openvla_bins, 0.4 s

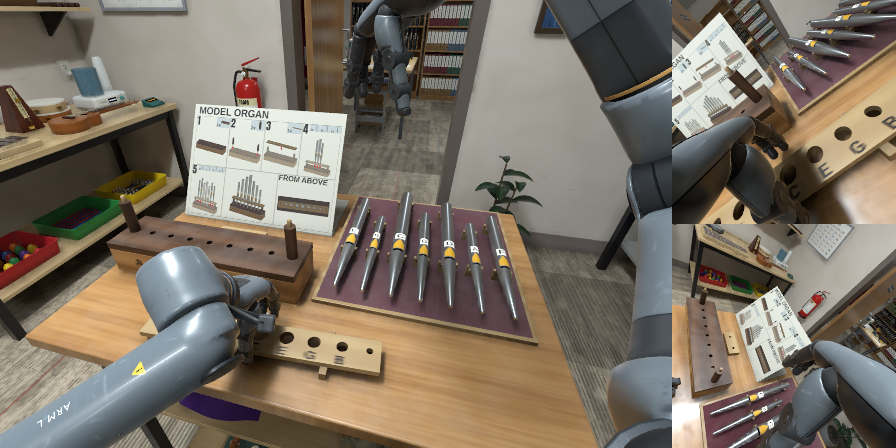R 55 -170 436, 1 84 54, -42 -49 76, 96, tips 17 -13 122, 29 106 123, 6 107 125, -18 107 121. L -126 174 534, 0 84 55, -19 54 -82, 74, tips 17 0 124, 28 -91 125, 6 -90 125, -13 -40 66. Base. Head -25 33. Camera 472, 0 -84 -54

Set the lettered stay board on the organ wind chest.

128 128 128 128 128 128 255 128 128 128 128 128 128 128 128 128 128 128 128 128 134 132 128 128 128 154 128 117 129 128 130 128 128 131 128 128 128 127 128 128 128 128 128
